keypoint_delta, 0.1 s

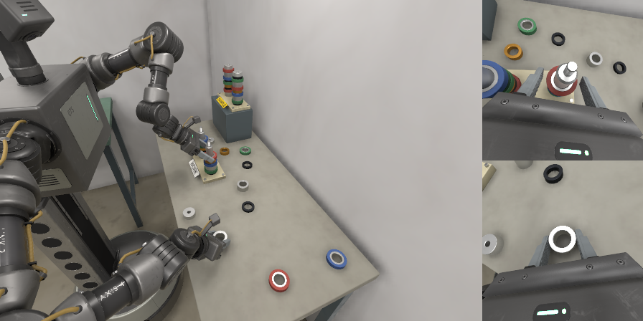R -60 649 415, 39 71 59, 84 0 -54, 47. L -122 555 745, 69 71 15, 21 0 -98, 71. Base. Camera 667, 1 62 78, 100 -1 0

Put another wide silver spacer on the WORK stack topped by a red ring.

R498485509510499494493499505 L502488501
